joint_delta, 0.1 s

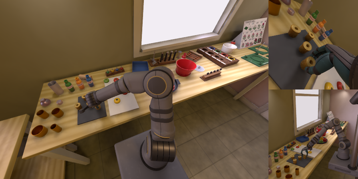R joints -156 -28 -110 120 -80 43 89, 435 233 46, 0 0 -100, 99 12 0, 32, tips 13 16 105, 20 60 105, 5 61 105. Torso joints 494. Base. Camera 12 131 613, 61 -24 -76, -36 -93 0

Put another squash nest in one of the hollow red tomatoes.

R529515528495533501467484t501511498i499495499m500495499 B500500500
